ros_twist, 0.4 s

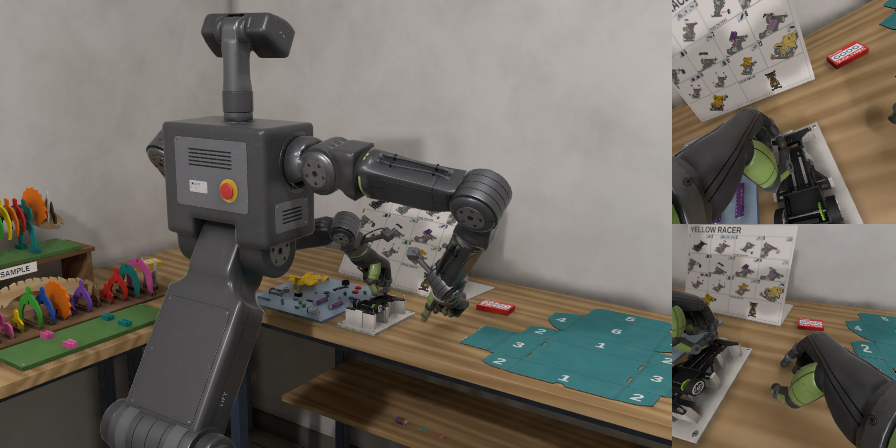R 343 -293 43, 20 56 -80, 98 -14 14, 17, tips 15 24 124, 15 69 125, 6 44 75, -10 40 66, -22 39 60. L 382 -135 41, -2 -20 -98, -100 -9 3, 0, tips 18 -38 105, 19 -52 106, 7 -45 63, -10 -43 56, -22 -42 51. Base. Camera -1182 -1092 664, 80 56 -23, 57 -82 0

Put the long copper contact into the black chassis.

right_twist: {linear: {x: -0.002, y: 0.001, z: 0.001}, angular: {x: 0.00, y: 0.00, z: 0.00}}
right_gripper: {position: 0.017}
right_thumb: {thumb_x: 0.000, thumb_y: 0.000, thumb_z: 0.000}
right_index: {index_x: 0.000, index_y: 0.000, index_z: 0.000}
right_middle: {middle_x: 0.000, middle_y: 0.000, middle_z: 0.000}
right_ring: {ring_x: 0.000, ring_y: 0.000, ring_z: 0.000}
right_little: {little_x: 0.000, little_y: 0.000, little_z: 0.000}
left_twist: {linear: {x: -0.001, y: 0.000, z: -0.019}, angular: {x: 0.00, y: 0.00, z: 0.00}}
left_gripper: {position: 0.000}
left_thumb: {thumb_x: 0.000, thumb_y: 0.000, thumb_z: 0.000}
left_index: {index_x: 0.000, index_y: 0.000, index_z: 0.000}
left_middle: {middle_x: 0.000, middle_y: 0.000, middle_z: 0.000}
left_ring: {ring_x: 0.000, ring_y: 0.000, ring_z: 0.000}
left_little: {little_x: 0.000, little_y: 0.000, little_z: 0.000}
cmd_vel: {linear: {x: 0.000, y: 0.000}, angular: {z: 0.000}}
